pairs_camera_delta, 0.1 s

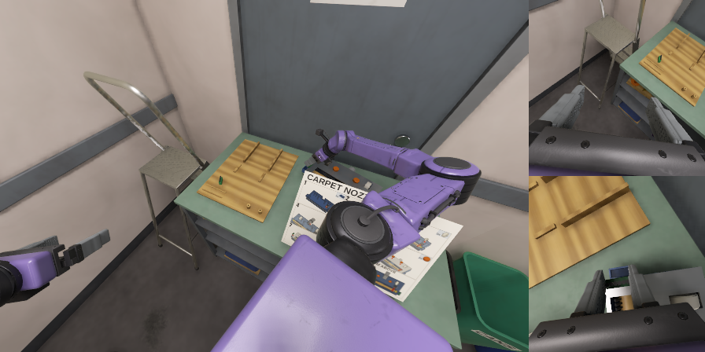R 225 -73 864, -40 31 86, 69 -52 50, 36. L -406 141 382, -11 -11 99, 99 -11 10, 94. Base. Head -49 49. Camera 707, 0 -66 -75

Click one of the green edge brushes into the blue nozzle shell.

R: position x=+8 y=+4 z=+3 rotation rx=+1.4 ry=+1.6 rz=-0.7 grip=-36 | L: position x=+0 y=+0 z=+0 | base forward=+0 left=+0 turn_left=+0.0
